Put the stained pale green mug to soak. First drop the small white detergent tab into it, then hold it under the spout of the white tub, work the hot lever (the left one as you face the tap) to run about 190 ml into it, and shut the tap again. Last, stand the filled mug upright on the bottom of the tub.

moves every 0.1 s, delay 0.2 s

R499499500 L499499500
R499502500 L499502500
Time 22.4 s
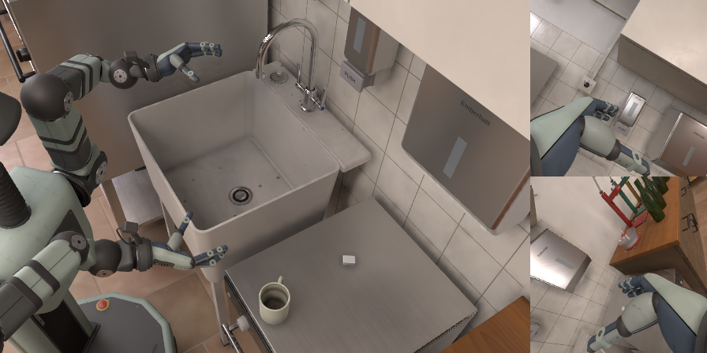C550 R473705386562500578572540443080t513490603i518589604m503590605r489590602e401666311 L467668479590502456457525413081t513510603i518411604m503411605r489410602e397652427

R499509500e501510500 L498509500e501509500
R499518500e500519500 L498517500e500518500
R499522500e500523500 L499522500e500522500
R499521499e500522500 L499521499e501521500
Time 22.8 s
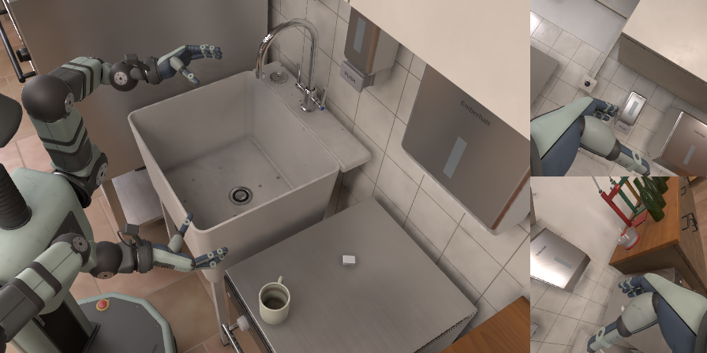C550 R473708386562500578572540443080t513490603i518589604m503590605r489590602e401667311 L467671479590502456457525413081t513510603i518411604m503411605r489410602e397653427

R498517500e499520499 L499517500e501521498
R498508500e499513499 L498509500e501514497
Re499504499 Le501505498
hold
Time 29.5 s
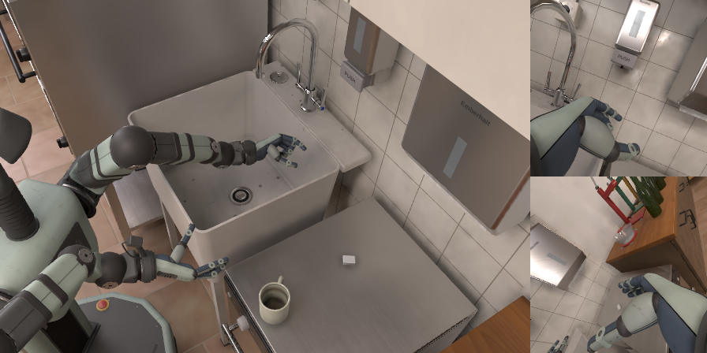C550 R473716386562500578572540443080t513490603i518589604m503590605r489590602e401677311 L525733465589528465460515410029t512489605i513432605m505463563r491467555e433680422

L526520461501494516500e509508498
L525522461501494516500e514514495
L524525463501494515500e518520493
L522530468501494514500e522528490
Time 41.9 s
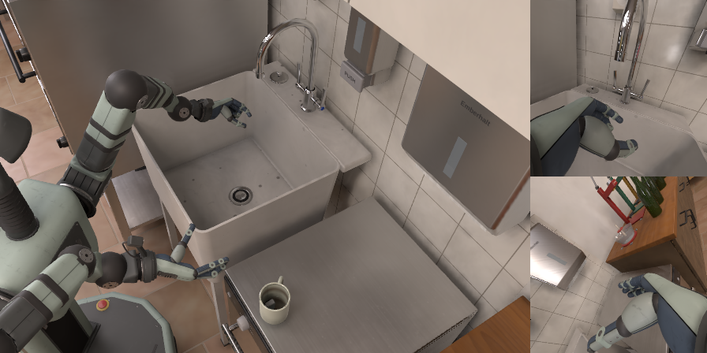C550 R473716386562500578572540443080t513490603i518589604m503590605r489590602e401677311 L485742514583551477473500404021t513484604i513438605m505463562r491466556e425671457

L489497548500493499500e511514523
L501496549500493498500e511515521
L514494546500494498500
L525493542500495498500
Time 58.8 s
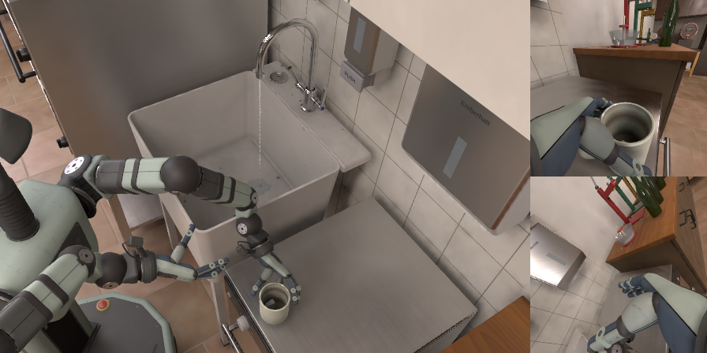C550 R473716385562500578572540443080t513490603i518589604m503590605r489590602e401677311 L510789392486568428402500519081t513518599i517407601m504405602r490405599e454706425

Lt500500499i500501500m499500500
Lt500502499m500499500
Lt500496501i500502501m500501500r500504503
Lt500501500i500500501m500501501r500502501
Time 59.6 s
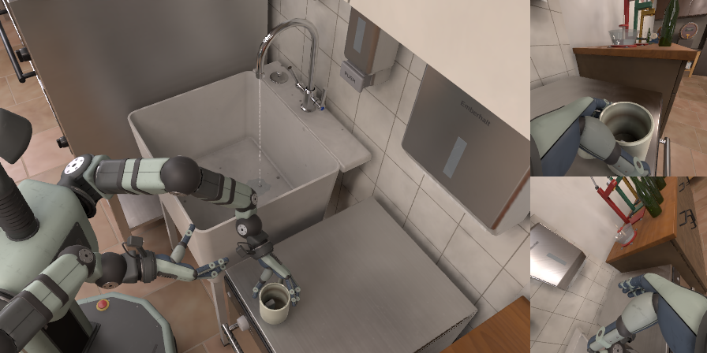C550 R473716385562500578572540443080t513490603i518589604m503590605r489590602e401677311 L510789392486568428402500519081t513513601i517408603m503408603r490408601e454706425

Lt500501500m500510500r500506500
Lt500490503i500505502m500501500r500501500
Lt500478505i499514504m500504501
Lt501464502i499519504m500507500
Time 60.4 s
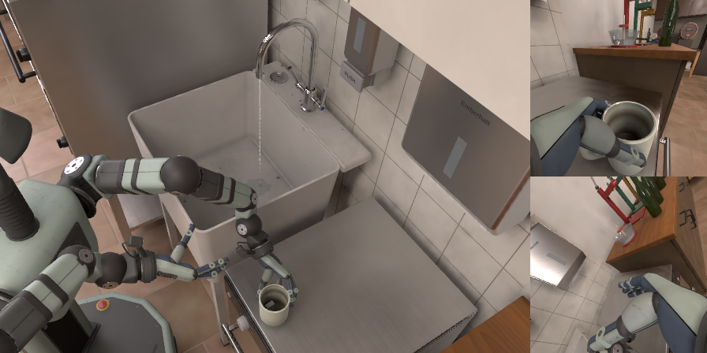C550 R473716385562500578572540443080t513490603i518589604m503590605r489590602e401677311 L510789392486568428402500519072t513501606i517415605m503418605r490418602e454706425

hold
L499499500
L499495503
L500489506e498496500
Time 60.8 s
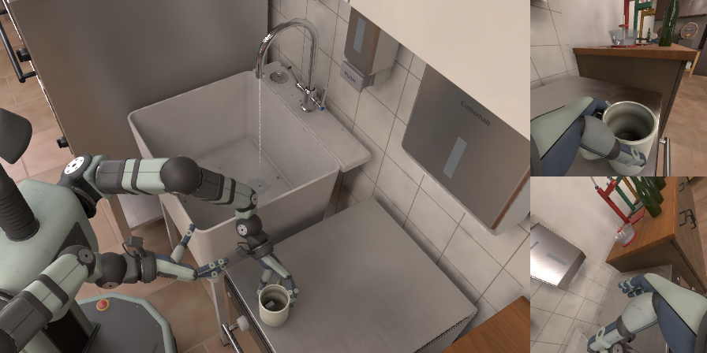C550 R473716385562500578572540443080t513490603i518589604m503590605r489590602e401677311 L510789392486568428402500519072t513502605i518416606m503419605r490421602e454706425

L503476511
L504465515
L505456521
L506452524
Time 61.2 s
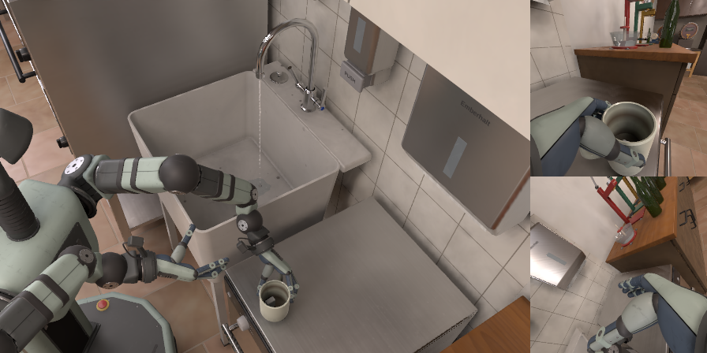C550 R473717385562500578572540443080t513490603i518589604m503590605r489590602e400677311 L511782395486568428402500519072t511502605i518416606m503419605r490421602e452701427

L507451526500499500500
L508452528500497500500
L508455532500494500500e489482514
L508459535500491500500
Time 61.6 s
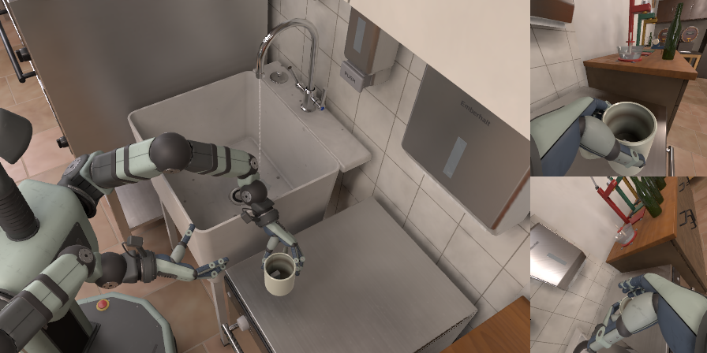C550 R473716386562500578572540443080t513490603i518589604m503590605r489590602e400677311 L513765404487568428402500518072t511502605i518416606m503419605r490421602e449693433

L509465538500487500500t504468500i499516503m501513500
L510470541500484500500
L509478540500482500500
L508485537500481500500m500510500
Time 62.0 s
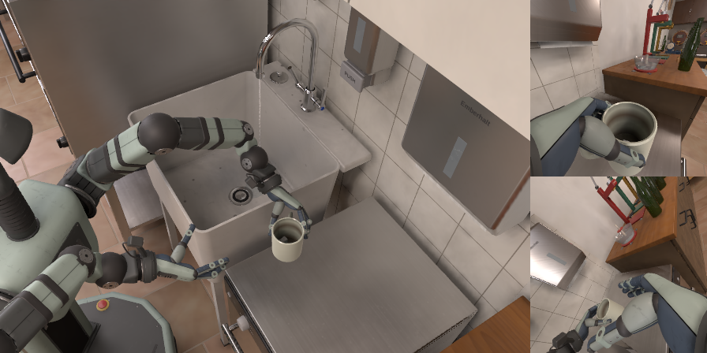C550 R473716386562500578572540443080t513490603i518589604m503590605r489590602e400677311 L517748419496568427400500504072t511502605i518416606m503419605r490421602e443684438

L507489535500481500500
L505491534500481500500
L501493535500480500500e493495492
L496494536500481500500
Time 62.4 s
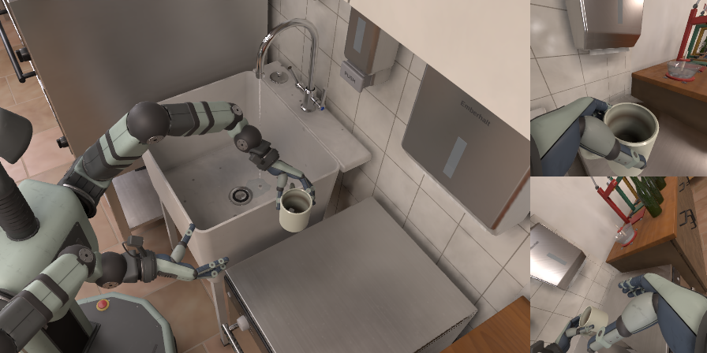C550 R473716386562500578572540443080t513490603i518589604m503590605r489590602e400677311 L522741436517568429403499477073t512503605i517416606m503421606r490421602e438679440

L492494537501481500500
L488495538501481500500
L482495539501481500500
L476497541500481500500
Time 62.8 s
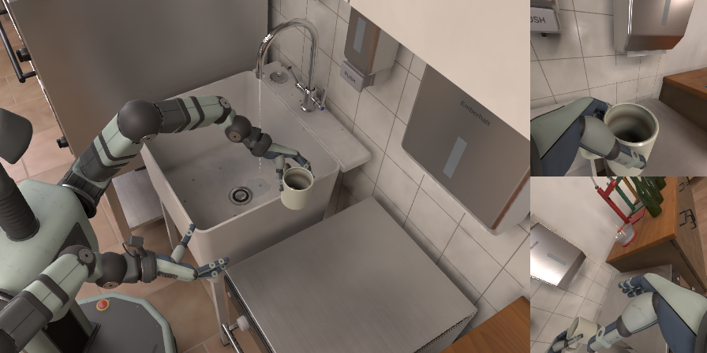C550 R473716386562500578572540443080t513490603i518589604m503590605r489590602e400677311 L522739452537568436414499449073t512503605i517416606m503421606r490421602e434676438

L470497542500482500500i499515503
L466498542500482500500e489493496
L464498541501483500500e490494497
L463498540501484500500e490494500
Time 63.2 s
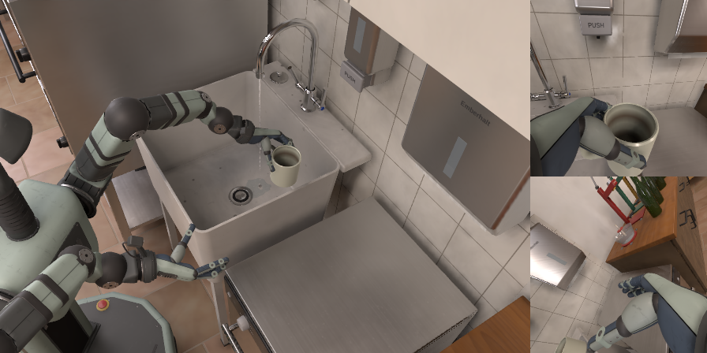C550 R473716386562500578572540443080t513490603i518589604m503590605r489590602e400677311 L512737471553568449431499427073t512503605i517416606m503421606r490421602e428672436

L462499539500484501500
L463499540500484501500
L465499540500484500500
L467499541500485500500
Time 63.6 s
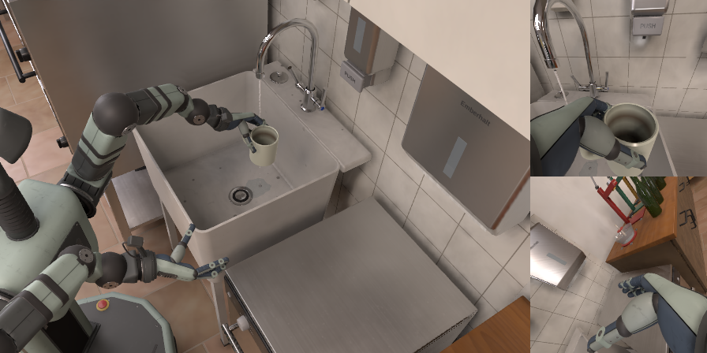C550 R473717386562500578572540443080t513490603i518589604m503590605r489590602e401677311 L497737488564568465452500412073t512504605i517415606m503421606r490421602e423669436

L476499544500486500500
L488499546501488500500
L504499545501491500500
L516499542500494500500e520512524
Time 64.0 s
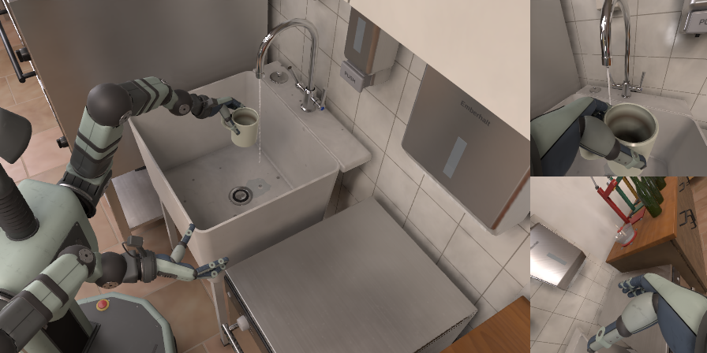C550 R473716386562500578572540443080t513490603i518589604m503590605r489590602e401677311 L484737507571568480473499404073t512504605i517415606m503421606r490421602e420668441

L523499536e521514524
L525498529500499500500e517513522
L519497519e512509517
L511497511i500514503e508506510
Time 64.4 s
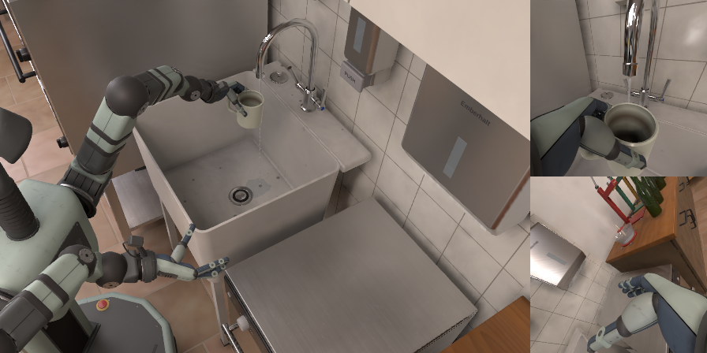C550 R473717386562501578572540443080t513490603i518589604m503590605r489590602e401678311 L489738526572568487482499402073t512504605i517415606m503421606r490421602e427672453

L504497505501499499500e504504505
hold
L499498499
hold
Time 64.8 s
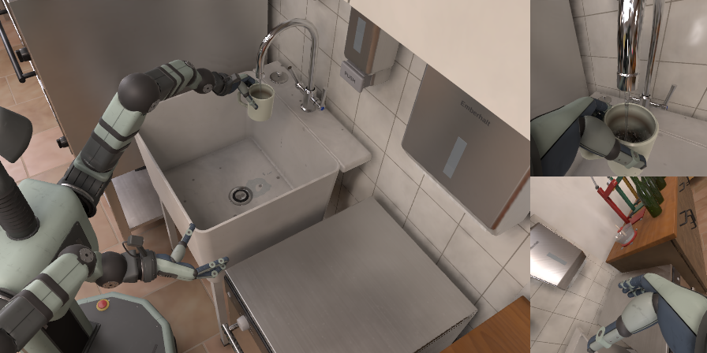C550 R473717386562501578572540443080t513490603i518589604m503590605r489590602e401677311 L495737533572568487483500401073t512503605i517416606m503421606r490421602e431675458

hold
hold
hold
L498497498
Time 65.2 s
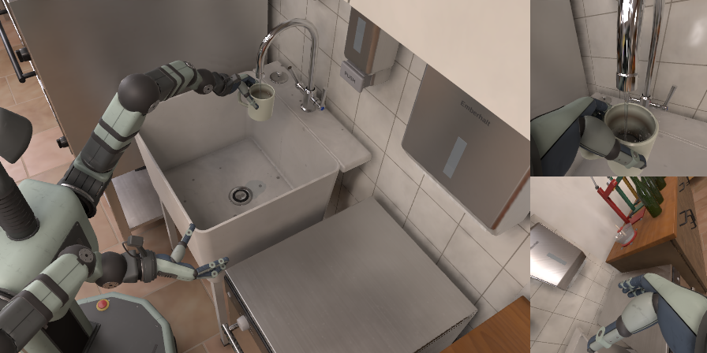C550 R473716386562500578572540443080t513490603i518589604m503590605r489590602e401677311 L495737533572568488483500401073t512503605i517416606m503421606r490421602e431675458

hold
hold
hold
L498498500
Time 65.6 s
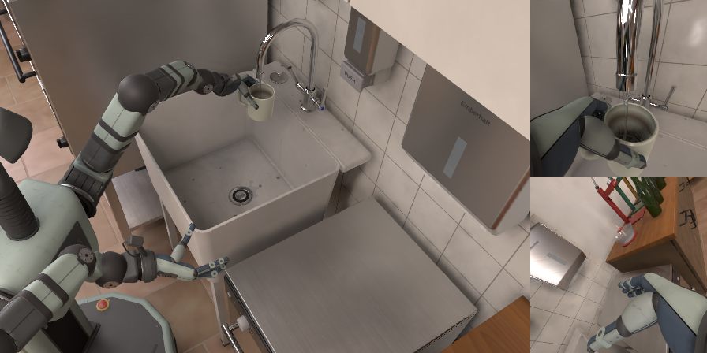C550 R473716386562500578572540443080t513490603i518589604m503590605r489590602e401677311 L495737532572568488483500401073t512503605i517416606m503421606r490421602e431675458

hold
L498498499
hold
hold
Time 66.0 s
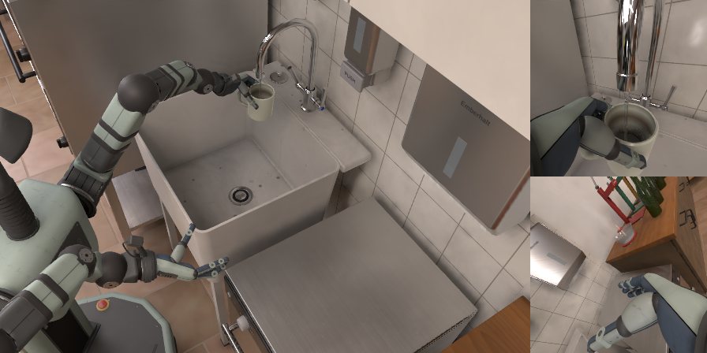C550 R473716386562500578572540443080t513490603i518589604m503590605r489590602e401677311 L495737532572568488483500401073t512503605i517416606m503421606r490421602e431675458

hold
hold
Lt503467500i501513502m500510500
hold
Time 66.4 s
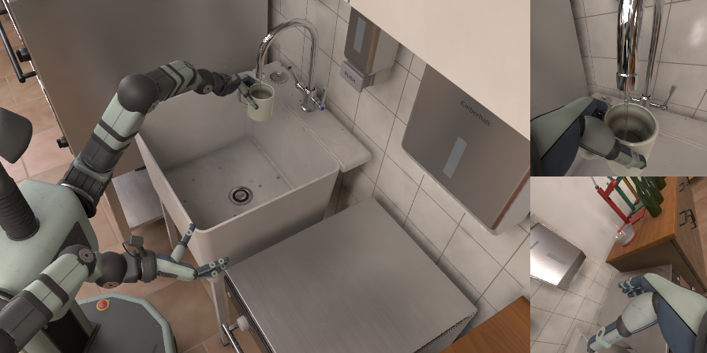C550 R473716386562500578572540443080t513490603i518589604m503590605r489590602e401677311 L495737532572568488483500401073t512503605i517416606m503421606r490421602e431675458

hold
hold
Lm501513500
hold
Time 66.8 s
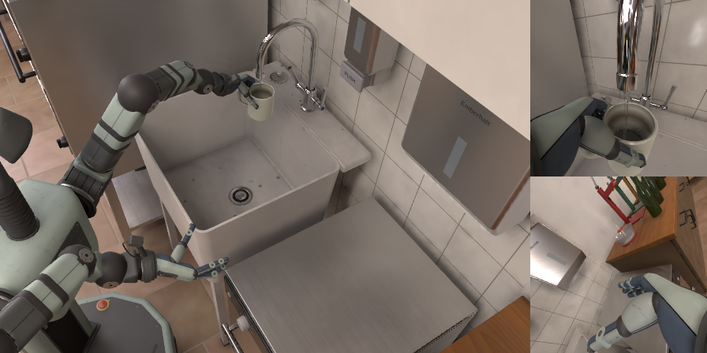C550 R473716386562500578572540443080t513490603i518589604m503590605r489590602e401677311 L495737532572568488483500401071t512502605i517416606m502419606r490421602e431675458

hold
hold
hold
hold
